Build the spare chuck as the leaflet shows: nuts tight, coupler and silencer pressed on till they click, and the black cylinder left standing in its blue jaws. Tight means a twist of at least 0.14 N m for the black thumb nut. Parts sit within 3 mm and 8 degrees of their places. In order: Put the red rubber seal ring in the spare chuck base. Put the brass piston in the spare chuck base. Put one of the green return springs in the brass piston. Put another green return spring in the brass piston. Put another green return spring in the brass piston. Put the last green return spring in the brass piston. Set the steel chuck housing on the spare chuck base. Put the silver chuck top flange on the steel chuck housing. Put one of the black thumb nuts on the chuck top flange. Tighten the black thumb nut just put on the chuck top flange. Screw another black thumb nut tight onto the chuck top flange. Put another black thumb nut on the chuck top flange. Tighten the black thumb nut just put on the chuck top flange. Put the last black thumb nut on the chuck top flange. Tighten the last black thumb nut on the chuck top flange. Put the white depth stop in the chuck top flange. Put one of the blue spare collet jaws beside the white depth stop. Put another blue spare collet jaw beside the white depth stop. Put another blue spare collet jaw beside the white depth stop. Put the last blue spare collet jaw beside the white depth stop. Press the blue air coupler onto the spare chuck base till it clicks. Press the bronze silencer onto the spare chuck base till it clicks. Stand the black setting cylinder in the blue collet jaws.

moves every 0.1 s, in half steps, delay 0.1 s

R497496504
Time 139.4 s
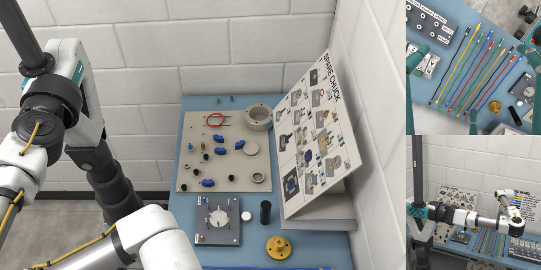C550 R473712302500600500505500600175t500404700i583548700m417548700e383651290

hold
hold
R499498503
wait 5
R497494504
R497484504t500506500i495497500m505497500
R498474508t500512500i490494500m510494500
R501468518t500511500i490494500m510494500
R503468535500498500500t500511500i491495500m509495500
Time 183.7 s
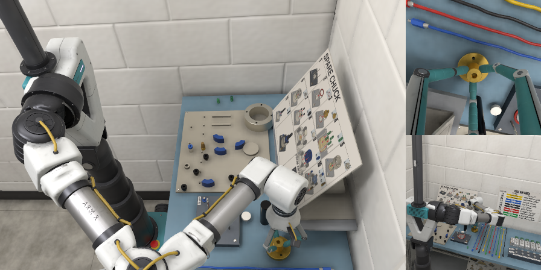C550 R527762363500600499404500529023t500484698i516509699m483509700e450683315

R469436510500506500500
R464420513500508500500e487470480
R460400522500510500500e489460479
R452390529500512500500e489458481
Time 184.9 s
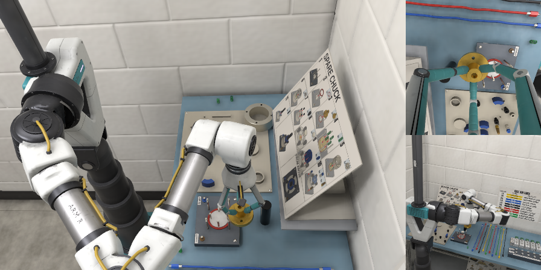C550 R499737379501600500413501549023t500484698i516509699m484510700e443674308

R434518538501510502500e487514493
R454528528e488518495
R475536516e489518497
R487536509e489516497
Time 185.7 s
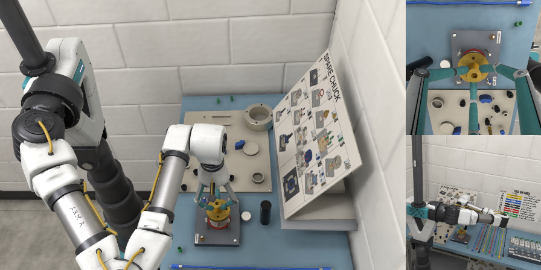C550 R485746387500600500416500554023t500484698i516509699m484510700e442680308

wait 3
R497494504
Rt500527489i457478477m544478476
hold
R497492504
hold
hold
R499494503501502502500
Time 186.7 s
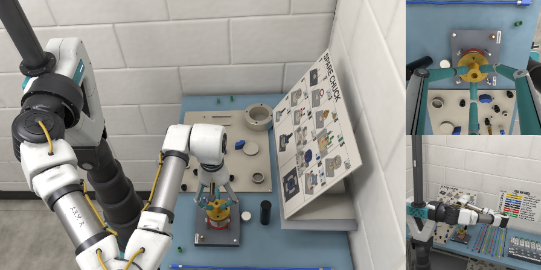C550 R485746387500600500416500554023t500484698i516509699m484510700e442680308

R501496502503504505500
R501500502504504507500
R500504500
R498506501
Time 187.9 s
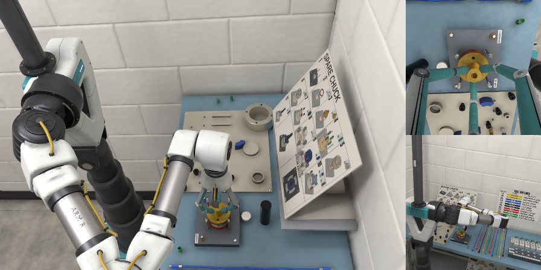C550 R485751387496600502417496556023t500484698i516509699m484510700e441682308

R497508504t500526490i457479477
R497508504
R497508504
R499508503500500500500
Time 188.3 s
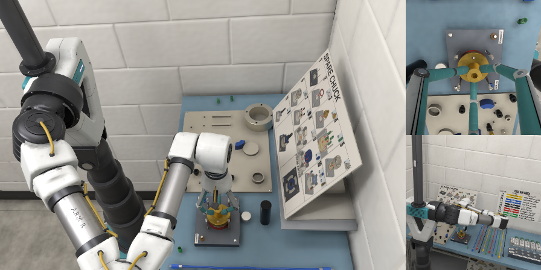C550 R485754387496600502417496556023t500484698i516509699m484510700e441683308

R499508503
R497508504
R497508504
R497506504
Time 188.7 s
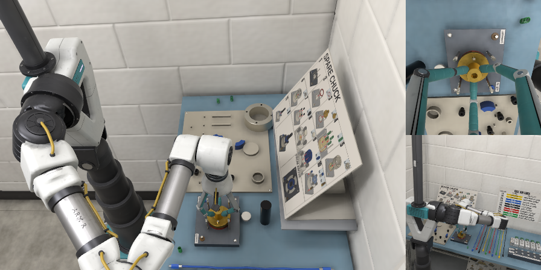C550 R485756387496600502417496556023t500484698i516510699m484510700e441684308

hold
hold
R497494504
hold
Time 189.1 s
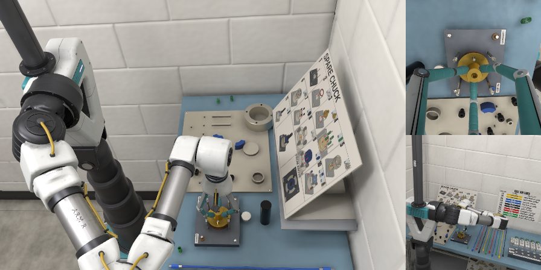C550 R485757387496600502417496556023t500484698i516509699m484510699e440684308

hold
Ri456480477m544479476
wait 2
R498498505t500517495i470486487m530485487
Rt500504499i493497498m507496498
R498496505t500499500i501500500m499500500
Rt500499500i500501500m499501500
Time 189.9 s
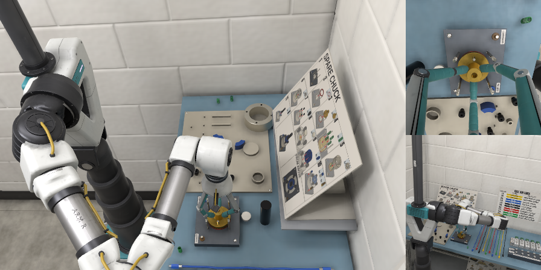C550 R485757387496600502417496556025t500483698i517510700m483510700e441684308

Rt500499500i500501500m498501500
Rt500499500i500501500m498501500
Rt500499499i500501499
Rt500499499
hold
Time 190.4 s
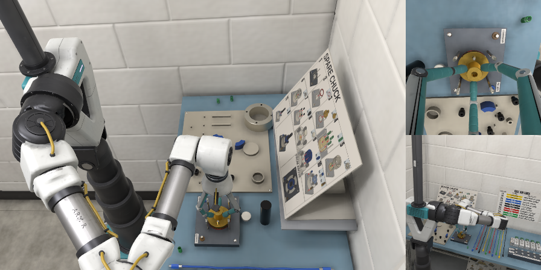C550 R485757388496600502417496556031t500480698i520512699m481511700e441684309

hold
R498494501t500501500
R497480499
R496466500
R491456496498502501500
R484458491499502503500t500499501i501500500m499500500
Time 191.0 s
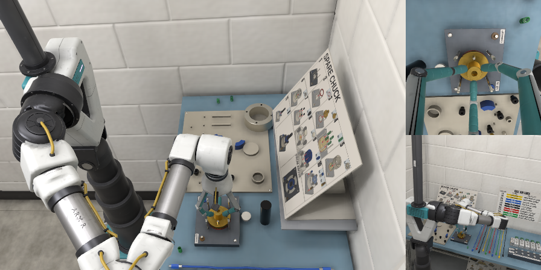C550 R485754387496600502417496556030t500480698i519512699m481511700e441683308

R472470481498504505500t500498501
R459484470498508508500t500497501
R442494456495512512500t500498501
R428498443492518515500
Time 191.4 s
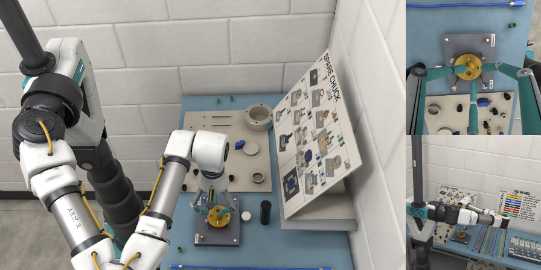C550 R481749384494600501419495558033t500478699i520512699m480511700e438680306

R416500434490522519500
R413502431489524522500
R420508437488522520500t500499500
R433516448489518517500
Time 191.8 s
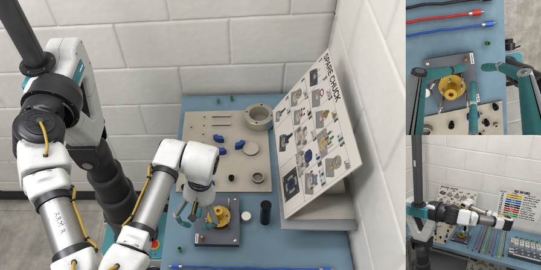C550 R468749374484599498426490567034t500477699i520512699m480511700e428677300

R449530464492512514500
R463540477494508510500
R474542487
R483534493
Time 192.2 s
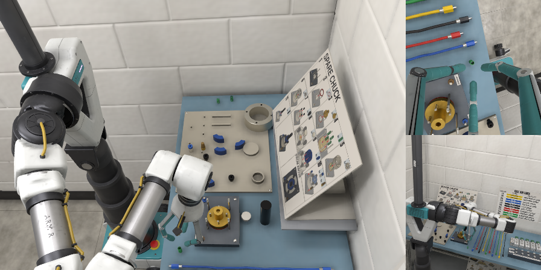C550 R458754366476597495434487574034t500476699i520512699m480511700e421676297

R490520499
hold
hold
hold
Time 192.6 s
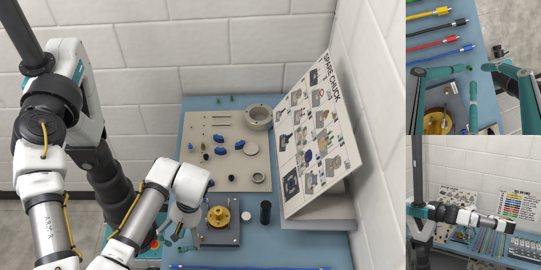C550 R456758364474596494434487574034t500476699i520512699m480511700e420677296

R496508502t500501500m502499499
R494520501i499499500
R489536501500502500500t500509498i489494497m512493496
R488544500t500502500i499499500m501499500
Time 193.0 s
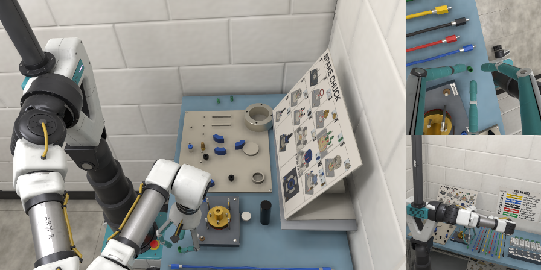C550 R455761364474597494434487574031t500478699i519511699m482510699e420678296

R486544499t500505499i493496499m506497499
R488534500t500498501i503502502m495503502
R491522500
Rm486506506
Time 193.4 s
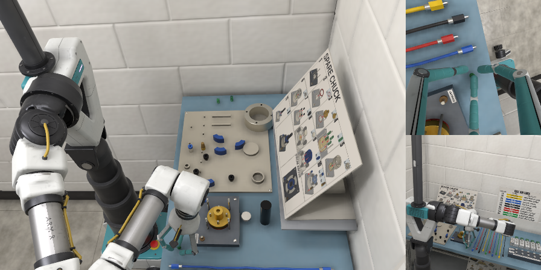C550 R454766364475597495435487575015t500482699i515509699m495504693e418680296

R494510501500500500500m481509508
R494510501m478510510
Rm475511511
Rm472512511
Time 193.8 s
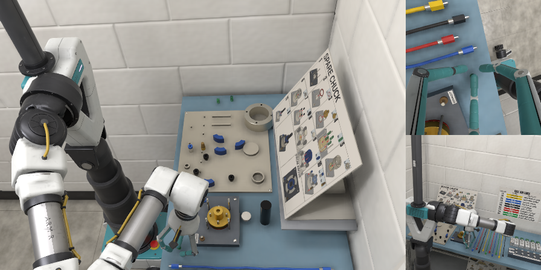C550 R454767364475597495435488575017t500480699i517510700m496504693e418680296

R495506503m469514512
R497496504m467515512
R501482506m465516511
R506468506m466515509
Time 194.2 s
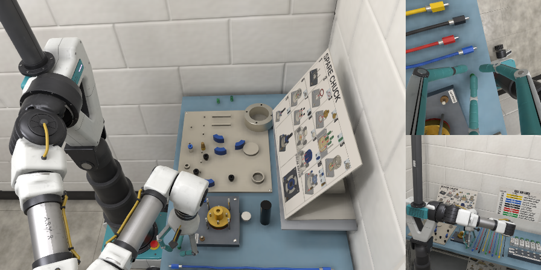C550 R454765364475597495435487575022t500480699i517510700m490508697e418679296

R508462507m476509505
R507460505m506496498
R505468504m519492496
R502480504m518492496
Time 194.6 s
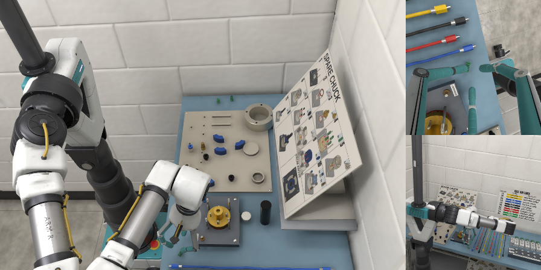C550 R455760364475597495435487575037t500480699i517510700m468516703e419678296

Rm510496497
hold
hold
Rm501500500
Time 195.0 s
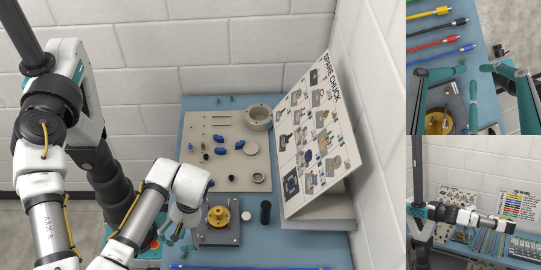C550 R456758365475597495435487575027t500480699i517510700m482510699e419677296

hold
hold
hold
hold
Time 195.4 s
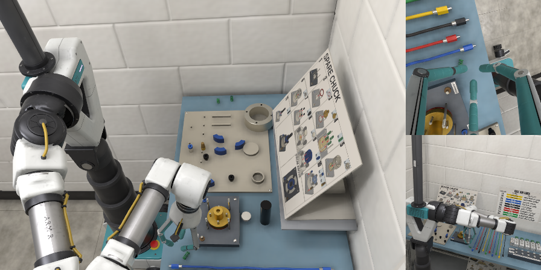C550 R456758365475597495435487575027t500480699i517510700m483510700e419677296

R500484504t500504500i497498500m503498500
R503472505t500507498i490494497m510494497e504482500
R510468510498496501500t500501500i498499500m501499500
R516476516495490503500t500505499i493496498m507496498
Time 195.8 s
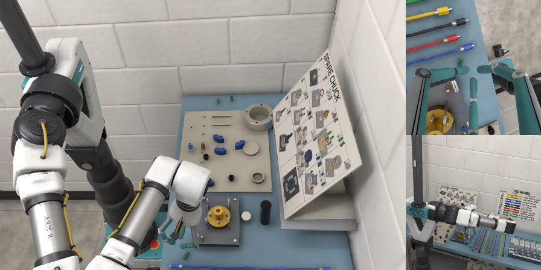C550 R456756365475597494435487575013t500486698i511506698m489506698e420677296

R520490521490480507500t500499501i503502501m497501501
R519502522484468513500m498501501
R519508522480456518500e593524554
R517512523476448522500e608508564
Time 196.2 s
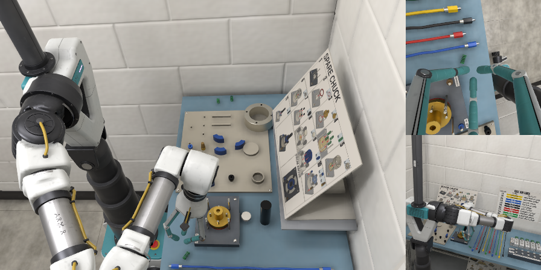C550 R459755367471595486426488567017t500485699i513507699m487507699e429678300

R517514523476444527500e614490572
R514516522474444532500e616476580
R512518518475444534500e611470587
R513520516476446536500e604466591
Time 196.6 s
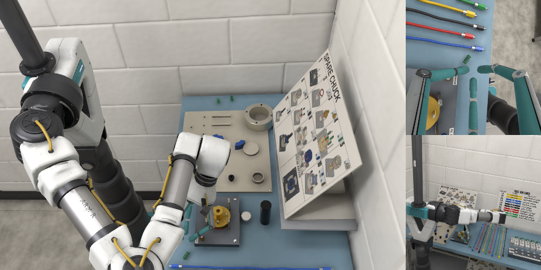C550 R462757369465586462411482542018t500485699i513508699m487508699e448679312

R509522513480454534500e590466590
R507522508483462532500e574466582
R503524501488476520500e548470554
R498526492494486510500e524480528
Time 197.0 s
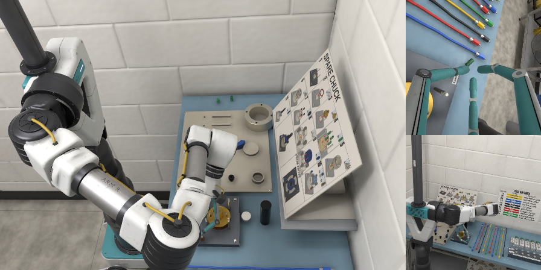C550 R463760370461574445408469522018t500485699i513508699m487508699e465673328

R495518491
hold
R498502501500500500500
hold
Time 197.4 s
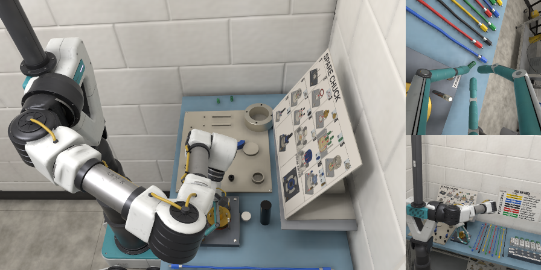C550 R463763368462571441408465517018t500485699i513508699m487508699e469671332

hold
hold
R495506496498502501500e499498498
R493514488496502502500e501496502
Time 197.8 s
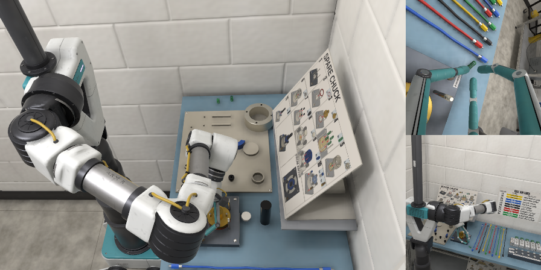C550 R463763368461570440408464518018t500485699i513508699m487508699e469671333

R490526478495502503500e503494505
R487532473493502504500e502500504
R486532474493504504500
R484524479
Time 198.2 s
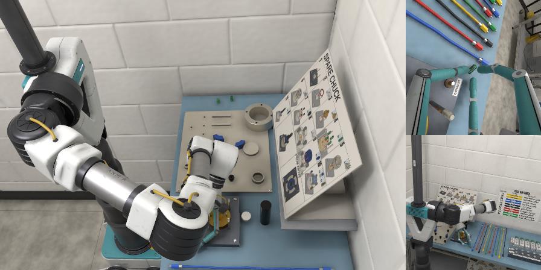C550 R462768364459568439409463520018t500485699i513508699m487508699e469670333

R489514488496502502500
hold
hold
Rt500498501
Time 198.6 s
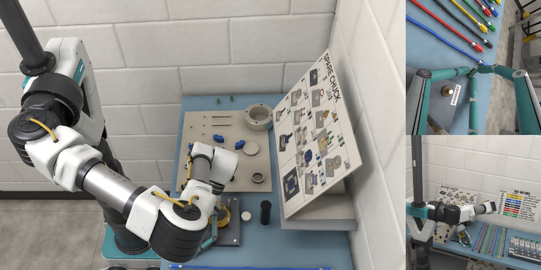C550 R460770362457566438410463522017t500486699i513508699m487508699e469672333

hold
Rt500497501m499500500
Rt500503501i497498500m503497500
hold
Rt500504500i496498500m504498500
Rt500502499i498499499m503498499
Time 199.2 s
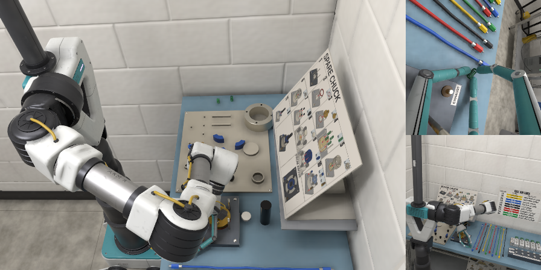C550 R460770362457566438410463522013t500488700i511506699m488507700e469672333

Rt500503498i497498498m505496497
Rt500504499i496498499m506494498
R500490504
R503476510m504494498
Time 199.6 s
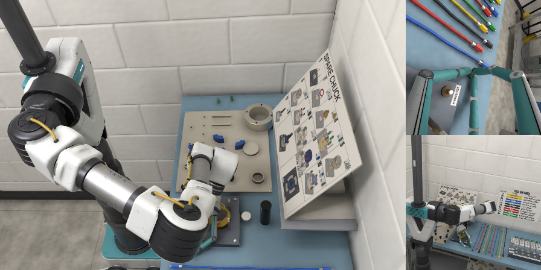C550 R460770361457566438410462522009t500489699i507504698m490508699e469672333

R507456512507500496500
R508436514519500492500
R508422511533498485500
R508418507547498477500
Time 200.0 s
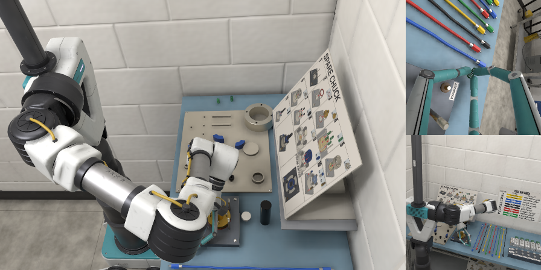C550 R461765363459569440409463521007t500488700i506504698m491507699e468668331

R510424501555498472500
R514434501562498471500m503494499
R523448501562496468500
R531460503562496468500
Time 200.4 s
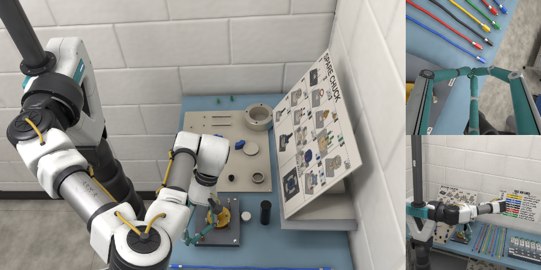C550 R464754365471589464404472510007t500488700i506504698m490507699e452658312

R538472502561496467500
R540484503561496467500
R543492504562496464500
R543496504561496462500
